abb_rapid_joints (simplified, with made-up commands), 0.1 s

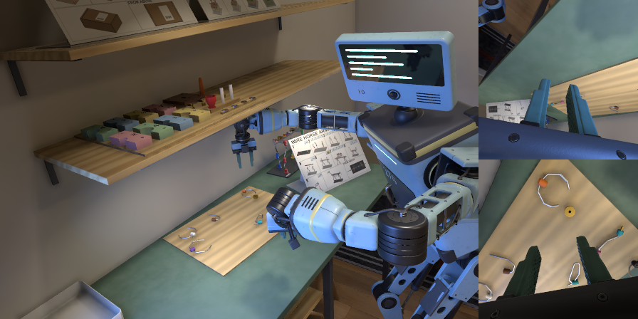R joints 111 50 -84 54 -94 93 88, 596 -502 199, 0 0 -100, -100 -9 0, 46. L joints 120 43 -99 95 122 -67 125, 504 127 229, -12 -52 -84, 98 -18 -3, 22. Torso joints 442. Base. Camera 637 1071 916, -1 -92 -40, -99 6 -12
T_ROB_R: MoveAbsJ [110.7,50.5,-84.1,53.9,-93.7,92.8,87.9], v10, fine, tool0;
T_ROB_R: g_MoveTo 45.6;
T_ROB_L: MoveAbsJ [119.7,42.7,-99.0,94.8,122.2,-66.6,125.1], v10, fine, tool0;
T_ROB_L: g_MoveTo 22.0;
Set_torso [441.9];
Set_base [0.0,0.0,0.0];

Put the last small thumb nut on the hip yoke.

T_ROB_R: MoveAbsJ [107.0,52.5,-84.2,57.2,-93.7,89.2,88.6], v200, fine, tool0;
Set_base [-0.1,-0.1,0.0];
